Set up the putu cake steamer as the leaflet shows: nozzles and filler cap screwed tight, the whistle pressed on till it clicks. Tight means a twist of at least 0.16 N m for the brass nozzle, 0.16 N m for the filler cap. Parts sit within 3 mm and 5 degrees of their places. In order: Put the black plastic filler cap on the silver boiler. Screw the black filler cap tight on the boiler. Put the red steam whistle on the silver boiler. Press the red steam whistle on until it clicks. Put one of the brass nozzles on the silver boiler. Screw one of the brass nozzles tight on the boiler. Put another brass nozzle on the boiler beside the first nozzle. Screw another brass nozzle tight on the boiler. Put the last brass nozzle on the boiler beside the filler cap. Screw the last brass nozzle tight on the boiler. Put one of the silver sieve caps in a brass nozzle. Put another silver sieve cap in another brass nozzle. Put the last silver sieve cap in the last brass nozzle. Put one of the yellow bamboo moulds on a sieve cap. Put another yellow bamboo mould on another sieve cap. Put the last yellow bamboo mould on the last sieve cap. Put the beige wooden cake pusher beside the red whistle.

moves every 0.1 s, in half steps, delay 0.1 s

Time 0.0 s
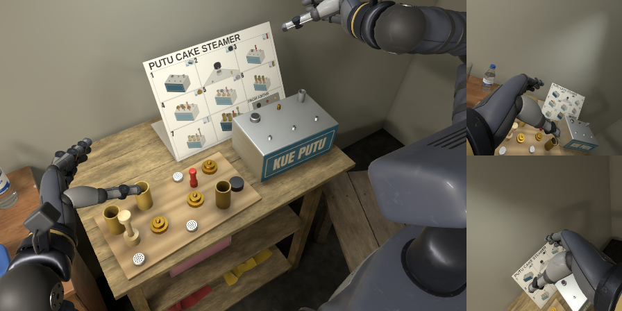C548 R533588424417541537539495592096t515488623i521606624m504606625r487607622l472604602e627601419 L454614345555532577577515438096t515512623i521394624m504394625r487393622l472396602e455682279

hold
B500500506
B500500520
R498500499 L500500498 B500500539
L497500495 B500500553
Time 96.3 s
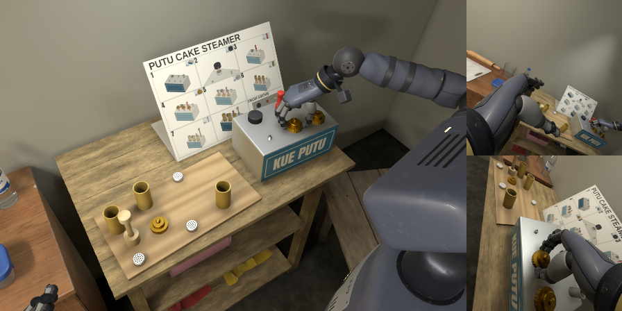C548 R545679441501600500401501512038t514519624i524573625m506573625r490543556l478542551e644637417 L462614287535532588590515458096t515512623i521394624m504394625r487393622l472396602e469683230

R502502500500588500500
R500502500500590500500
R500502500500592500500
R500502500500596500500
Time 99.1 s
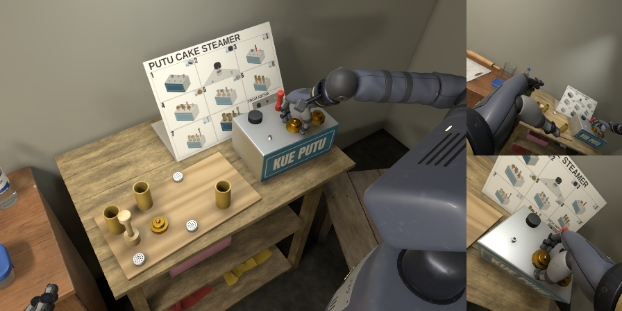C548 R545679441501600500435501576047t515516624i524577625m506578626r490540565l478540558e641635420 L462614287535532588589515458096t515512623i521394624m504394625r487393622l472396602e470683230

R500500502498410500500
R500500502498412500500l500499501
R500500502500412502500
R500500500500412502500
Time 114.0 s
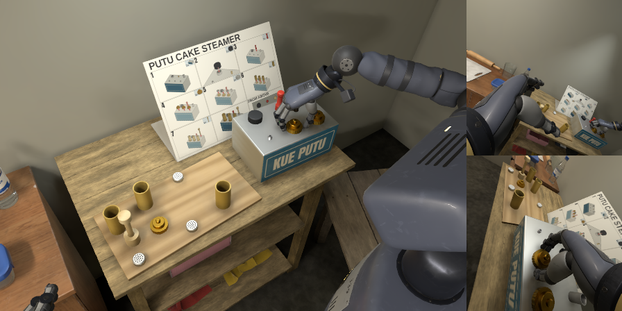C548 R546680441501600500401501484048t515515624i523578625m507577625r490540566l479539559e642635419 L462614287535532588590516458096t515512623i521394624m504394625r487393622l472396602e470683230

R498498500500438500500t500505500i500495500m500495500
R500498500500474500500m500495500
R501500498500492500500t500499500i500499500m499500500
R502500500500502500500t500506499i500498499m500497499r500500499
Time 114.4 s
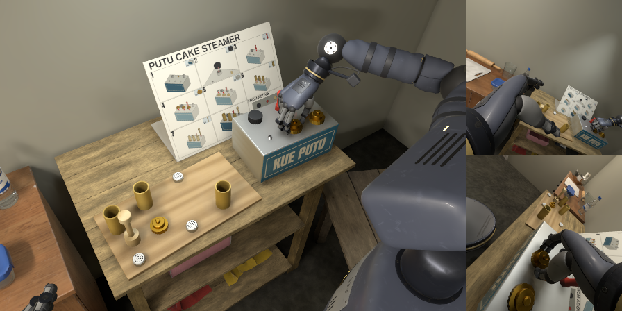C548 R545680441501600500419501441042t515518624i524575625m507574625r490540566l479539559e633631424 L461614287535532588590515458096t515512623i521394624m504394625r487393622l472396602e470683230

R502500500500522500500t501513498i500495499m500494498r500500497l500500497
R500500500500546500500t501518497i499492499m500491498
R500500500500570500500t502516497m500491498r500500497
R502500500500588500500t502517497i499491499m500490498r500500497l501501498e549530465
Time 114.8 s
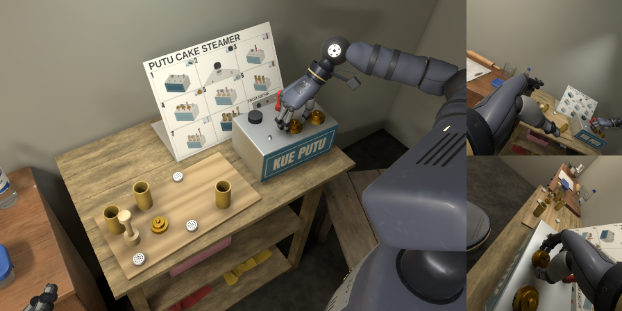C548 R545680441501600500410501456039t515520624i524574625m506574625r490540564l479540557e637632422 L461614287535532588590515458096t515512623i521394624m504394625r487393622l472396602e470683230

R502500500500592500500l501501498
R500500500500588500500t502516497m500490497r500500497l501501498e525522477
R500500500500586500500r500500497l500500498
R500500500500588500500
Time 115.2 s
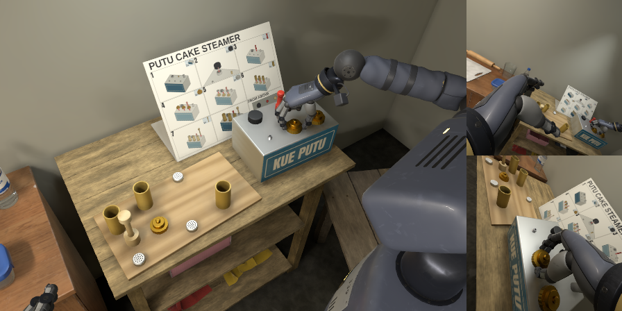C548 R545680441501600500402501520038t514520624i524573625m506574626r490540561l479540555e645638416 L462614287535532588590515458096t515512623i521394624m504394625r487393622l472396602e469683230

R500500500500590500500r500501497l500500498
R500500500500592500500
R500500500500594500500
R500500500500598498500r500501499l500501499e426456545
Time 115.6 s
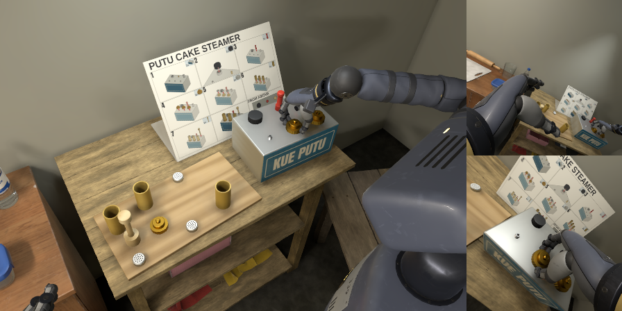C548 R545680441500600499436501577038t515520624i524573625m506574625r490540558l479541552e642636418 L462614287535532588590515458096t515512623i521394624m504394625r487393622l472396602e469683230

R500500500500600498500e410444546
R500500500500600500500
R500500500500602498500r500501499
R500500500500602498500e397464527
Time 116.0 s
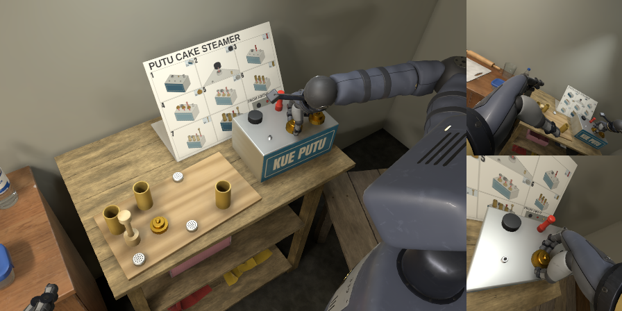C548 R546680441499600499506501600038t515520624i524573625m507573625r490541557l478541552e625626428 L462614287535532588590515458096t515512623i521394624m504394625r487393622l472396602e470683231

R500500500500600498500
R500500500500600500500e422478511
R500500500500588500500t502511498i499495499m500494498r500501500e441472504
R500500500500552500500t500503500i500499500m500499500r500501500
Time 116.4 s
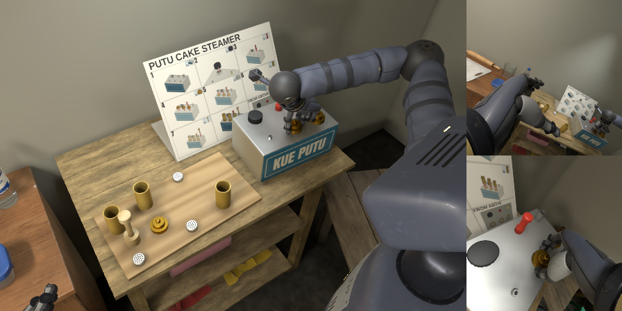C548 R545680441499600500574501568038t515520624i524573625m506573625r490542556l478542551e605620432 L462614287535532588590515458096t515512623i521394624m504394625r487393622l472396602e469683230

R500500500500520500500t500499500i500501500m500501500r500499500
Rt500498500i500502500m500502500r500499500
Rt500497500i500503500m500503500
Rt501497500i500503500m500503500
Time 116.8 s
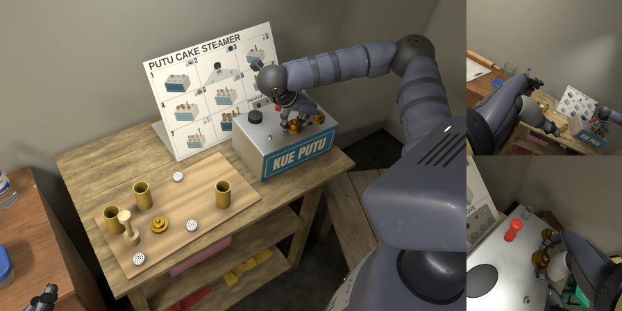C548 R546680441500600500588500548042t514518624i525575626m507575625r490542556l478542551e601618432 L462614287535532588590515458096t515512623i521394624m504394625r487393622l472396602e469683230

hold
R500500500500494500500r500500503l500499501
R500500500500474500500i499501500r500499504l501498505
R500500500500450500500t500501500r500499507
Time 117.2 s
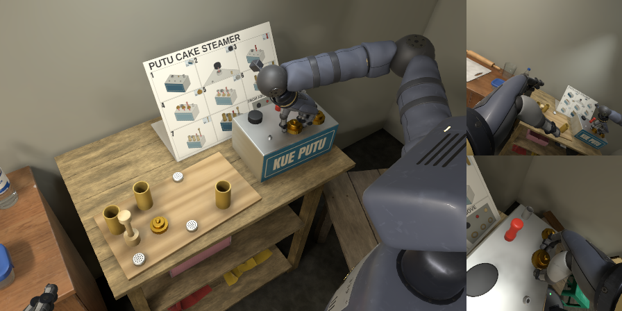C548 R545680441500600500587500550048t515515624i525577626m507578626r491541557l478541552e601618432 L462614287535532588590515458096t515512623i521394624m504394625r487393622l472396602e469683230

R502500500500424500500l500499503e552502494
R502498500500408500500r499500504l500500502
R502498500500402500500l500500502
R502500500500400500500r500500502
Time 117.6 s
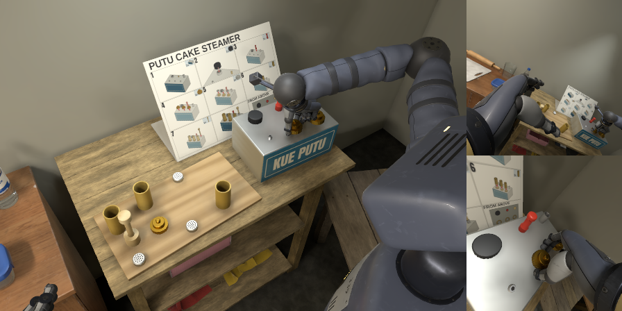C548 R545680441500600499550501587047t515516624i524578626m507578626r490540564l478539556e611619431 L462614287535532588590515458096t515512623i521394624m504394625r487393622l472396602e469683230

R500500500500400500500r500500502l500500502
R500500500500400500500
R500500500500402502500
R500500500500402502500
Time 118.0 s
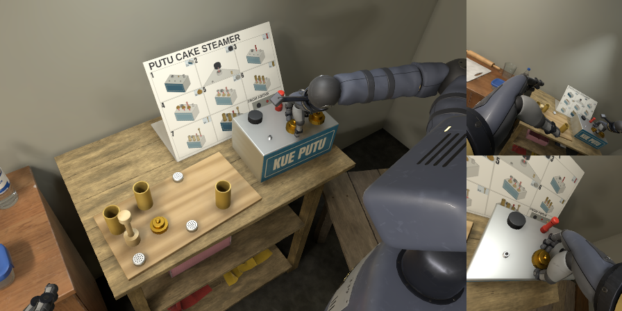C548 R545680441501600499476501597047t515516624i524578626m507578626r490540566l478539559e632629424 L462614287535532588589515458096t515512623i521394624m504394625r487393622l472396602e469683230

R502500500500404500500
R502500501498408500500
R500500502498412500500
R499500502499414502500
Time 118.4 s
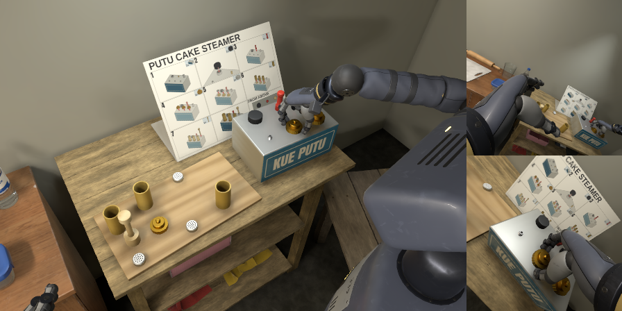C548 R546680441501600500417501556047t515516624i524578626m507578626r490540566l478539559e645638416 L462614287535532588589515458096t515512623i521394624m504394625r487393622l472396602e469683230

R500500500499412502500
R500500500500410500500
R500500502500408500500
R498500500500404500500
